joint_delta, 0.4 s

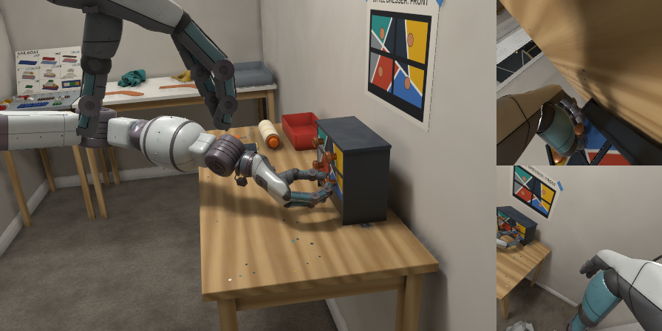R joints 148 57 -72 111 84 -97 52, 687 -249 414, 0 0 -100, 100 0 0, 119, tips 21 -14 152, 30 130 154, 6 130 155. L joints 104 51 -76 91 51 -9 -81, 994 217 87, 100 1 0, -1 94 34, 22, tips 22 -36 153, 33 -79 154, 9 -80 154. Torso joints 275. Base. Camera 749 -716 536, 7 92 -38, 99 -10 -7

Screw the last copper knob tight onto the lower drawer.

Rt500500500 L526499474504491464479481t501490498i499506499m499506499 B500500500
